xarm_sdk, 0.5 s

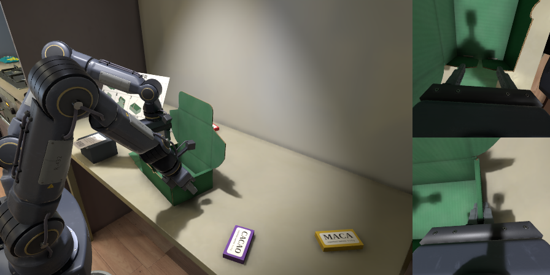R 493 -181 34, 51 1 -86, 2 -100 0, 9. L 492 50 86, 1 -1 -100, -100 -2 -1, 73. Base. Camera 129 -807 599, 50 73 -46, 82 -57 -2
right.set_servo_cartesian([493.3, -181.3, 34.1, 179.8, -30.5, 1.3])
right.set_gripper_position(70)
left.set_servo_cartesian([491.7, 49.9, 85.7, -179.7, -0.5, -88.6])
left.set_gripper_position(568)
base.move(0.0, 0.0, 0.0)

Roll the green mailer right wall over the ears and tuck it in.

right.set_servo_cartesian([493.0, -182.6, 14.5, 180.2, -29.9, 1.6])
right.set_gripper_position(190)
left.set_servo_cartesian([489.2, 51.0, 73.6, -179.9, -0.1, -88.6])
left.set_gripper_position(577)
base.move(0.0, 0.1, 0.0)
